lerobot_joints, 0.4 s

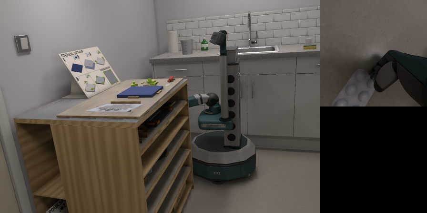R joints -21 87 81 12 119, 501 193 15, 8 60 -80, -11 -79 -60, 0, tips 21 44 80, 17 50 125, 6 44 75. Torso joints 126. Base. Camera -272 2195 1227, 32 -91 -28, -95 -31 -9
{"j1.pos": -21.0, "j2.pos": 87.3, "j3.pos": 80.7, "j4.pos": 12.1, "j5.pos": 118.8, "grip.pos": 0, "thumb_x.pos": 21.0, "thumb_y.pos": 44.2, "thumb_z.pos": 80.1, "index_x.pos": 16.9, "index_y.pos": 49.7, "index_z.pos": 125.0, "middle_x.pos": 6.3, "middle_y.pos": 43.8, "middle_z.pos": 74.6, "t1.pos": 126.0, "forward.pos": 0.0, "left.pos": 0.0, "turn_left.pos": 0.0}

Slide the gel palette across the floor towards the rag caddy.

{"j1.pos": -21.4, "j2.pos": 85.8, "j3.pos": 82.1, "j4.pos": 12.2, "j5.pos": 119.1, "grip.pos": 0, "thumb_x.pos": 21.8, "thumb_y.pos": 44.0, "thumb_z.pos": 80.4, "index_x.pos": 15.9, "index_y.pos": 50.7, "index_z.pos": 125.0, "middle_x.pos": 5.7, "middle_y.pos": 43.8, "middle_z.pos": 74.3, "t1.pos": 125.7, "forward.pos": 0.0, "left.pos": 0.0, "turn_left.pos": 0.1}
